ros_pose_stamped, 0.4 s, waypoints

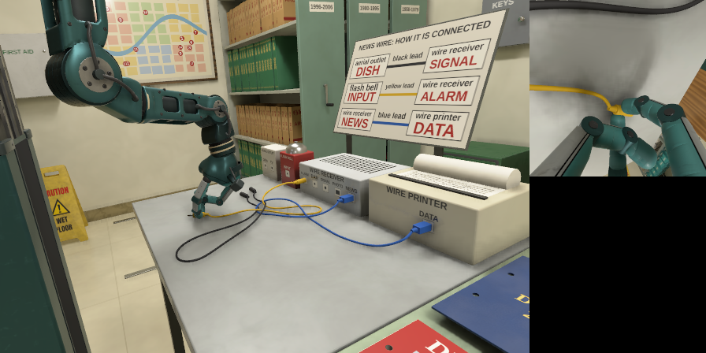R 233 102 11, -42 21 -88, -79 39 47, 19, tips 0 29 103, 12 7 151, -10 5 150. Base. Camera 40 -635 298, 43 86 -27, 88 -47 -8
pose: {position: {x: 0.2334, y: 0.1021, z: 0.0112}, orientation: {x: 0.513, y: -0.824, z: -0.206, w: 0.127}}
gripper: {position: 0.0193}
thumb: {thumb_x: 0.0000, thumb_y: 0.0290, thumb_z: 0.1035}
index: {index_x: 0.0120, index_y: 0.0069, index_z: 0.1506}
middle: {middle_x: -0.0095, middle_y: 0.0055, middle_z: 0.1501}
base: {forward: 0.0000, left: 0.0000, turn_left: 0.000}

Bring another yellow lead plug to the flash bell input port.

pose: {position: {x: 0.2487, y: 0.1082, z: 0.0340}, orientation: {x: 0.436, y: -0.867, z: -0.217, w: 0.108}}
gripper: {position: 0.0046}
thumb: {thumb_x: 0.0000, thumb_y: 0.0290, thumb_z: 0.1034}
index: {index_x: -0.0001, index_y: -0.0011, index_z: 0.1436}
middle: {middle_x: 0.0026, middle_y: -0.0016, middle_z: 0.1424}
base: {forward: -0.0001, left: 0.0000, turn_left: 0.000}
